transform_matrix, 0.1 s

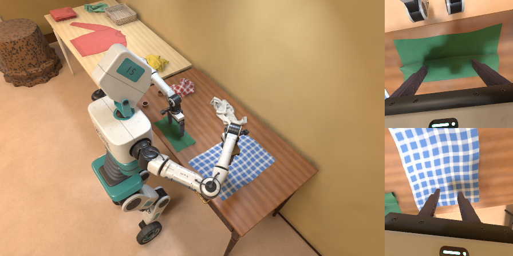R 441 -386 932, 0 0 -100, -33 -94 0, 50. L 403 41 816, 1 0 -100, 4 100 0, 128. Base. Camera -216 -845 2118, 42 49 -77, 78 -62 3
right matrix: 0.945 -0.328 -0.002 0.441 -0.328 -0.945 0.005 -0.386 -0.004 -0.004 -1.000 0.932; gripper: 0.050
left matrix: -0.999 0.035 0.006 0.403 0.035 0.999 -0.005 0.041 -0.006 -0.004 -1.000 0.816; gripper: 0.128
base: 0.000 0.000 0.000

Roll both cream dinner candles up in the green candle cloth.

left matrix: -0.999 0.034 0.002 0.403 0.034 0.999 0.001 0.041 -0.002 0.001 -1.000 0.820
